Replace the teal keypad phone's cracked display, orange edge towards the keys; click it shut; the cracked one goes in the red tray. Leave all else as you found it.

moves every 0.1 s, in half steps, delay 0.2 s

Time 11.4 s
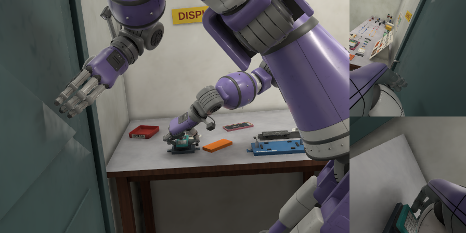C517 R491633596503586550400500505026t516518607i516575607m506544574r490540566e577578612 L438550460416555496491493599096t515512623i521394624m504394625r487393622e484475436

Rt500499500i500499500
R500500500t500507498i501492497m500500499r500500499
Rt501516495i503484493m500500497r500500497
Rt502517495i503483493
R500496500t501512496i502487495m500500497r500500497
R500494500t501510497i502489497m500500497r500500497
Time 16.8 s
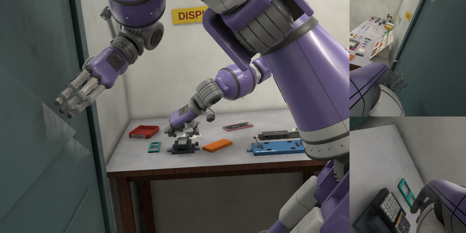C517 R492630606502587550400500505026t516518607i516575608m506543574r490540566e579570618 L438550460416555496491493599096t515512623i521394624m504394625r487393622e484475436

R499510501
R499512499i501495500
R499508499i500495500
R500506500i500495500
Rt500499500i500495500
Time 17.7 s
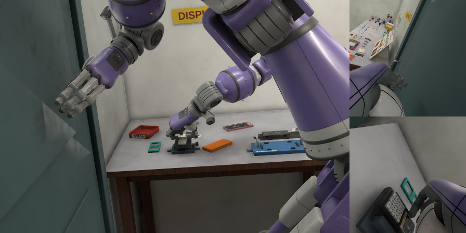C517 R492632607502587550400500505018t517521607i517565608m506543574r490540566e579572617 L438550460416555496491493599096t515512623i521394624m504394625r487393622e484475436

Rt501507498i501496497m500500497r500500497
Rt500506498i501494497m500500497
Rt500505498i501493497m500500497r500500497
Rt500506499i501492497m500500497r500500497
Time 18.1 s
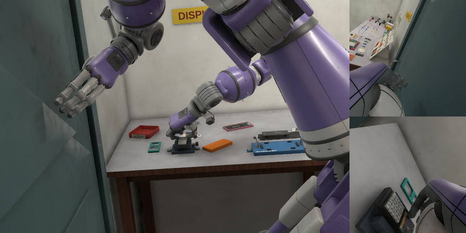C517 R492632607502587550400500505013t517526606i518565608m506544572r490540564e579572617 L437550460416555496491493599096t515512623i521394624m504394625r487393622e484475436

R501498501m500500497
R501498501t501506498i502490496m500500497r500500497
R500494500m500500497
R500490500500502500500m500500497r500501497
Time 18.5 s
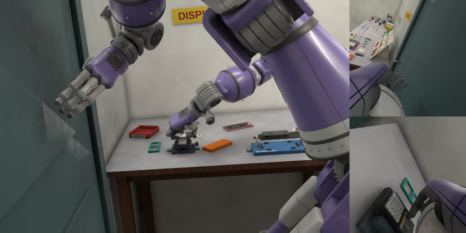C517 R492632607502587550400500505013t517527607i517565608m506544568r490540561e579571617 L438550460416555496491493599096t515512623i521394624m504394625r487393622e484475436

R499484501500506500500
R499480504499512499500t500505498i501491496m500500497r500501498
R488476516497518500500m500501498
R481482521497520503500t500502500i500496499r499501499
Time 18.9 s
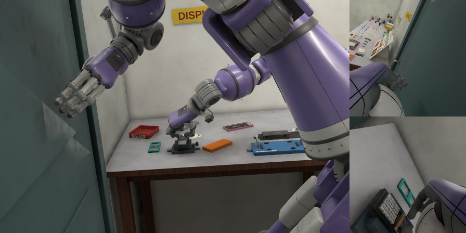C517 R491629607504587550400500508004t518532604i518560606m506544565r490541558e578572617 L437550460416555496491493599096t515512623i521394624m504394625r487393622e484475436

R488492513t500502500i500497500
Rt500497503i499504504m500500503r500500502
R500498500500500500500t500502502i500499503m500499511r500498510
Rt500503502i500498502
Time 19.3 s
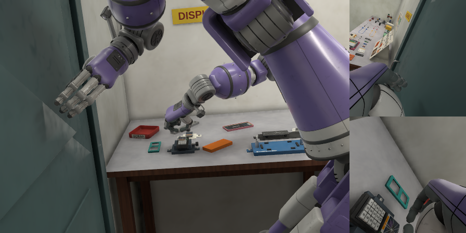C517 R489626610508588548402499519000t518536604i519554605m506544563r489542557e576573616 L437550460416555496491493599096t515512623i521394624m504394625r487393622e484475436

hold
Rt499500500i500501500r500500502
R503502497501498501500t500493500i499511500
R505504494500494503500t499487500i498516500
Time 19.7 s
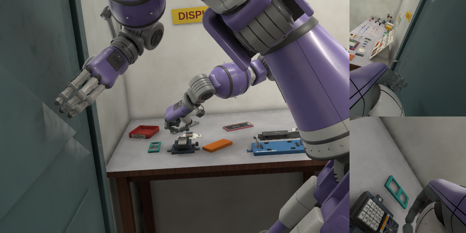C517 R489626610508588548402499519000t518538606i519553607m506543574r490540566e576573616 L438550460416555496491493599096t515512623i521394624m504394625r487393622e484475436

R509510490502490504500t500487501i498515500
R511514488502486507500
R509516487502486507500t500496500
R507514490503488506500
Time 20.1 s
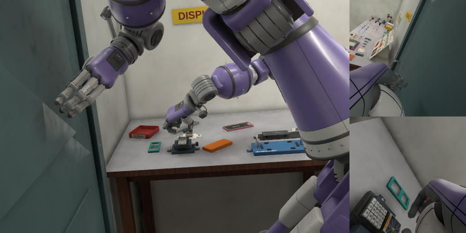C517 R490628608504587549401497513016t517525607i517569608m506543574r490540566e579572617 L438550460416555496491493599096t515512623i521394624m504394625r487393622e484475436

R505510494
hold
hold
hold
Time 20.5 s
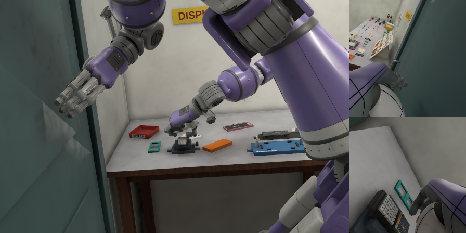C517 R491630607497586550400493506019t517523606i517571608m506543574r490540566e581571617 L438550460416555496491493599096t515512623i521394624m504394625r487393622e484475436

R500504500
R499508501
R497510500
R499508499
R500506500
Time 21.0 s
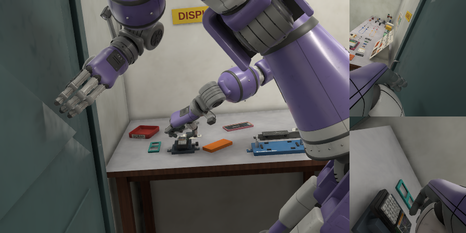C517 R491631607497587550400493506019t517523606i517571608m506543574r490540566e581572616 L438550460416555496491493599096t515512623i521394624m504394625r487393622e484475436

hold
hold
hold
Rt500505500i500495500
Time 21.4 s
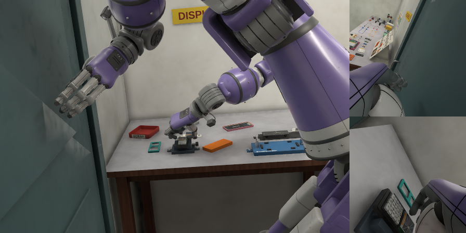C517 R491632607497586550400493506019t517523606i517571608m506543574r490540566e581572616 L438550460416555496491493599096t515512623i521394624m504394625r487393622e484475436

hold
hold
Ri500495500
Rt500498500i500499500
Rt500500499i501497499m500500499r500500498
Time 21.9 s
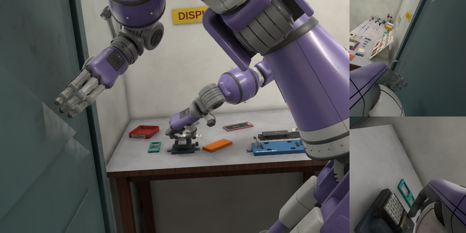C517 R491632607497587550400493506013t517527607i517566608m506543574r490540566e581572616 L438550460416555496491493599096t515512623i521394624m504394625r487393622e484475436

Rt500504498i501496498m500500497r500500497
Rt500504498i501496498
Rt501506498i501493498m500500497r500500497
R500500500m500500497r500500497
Rm500500497
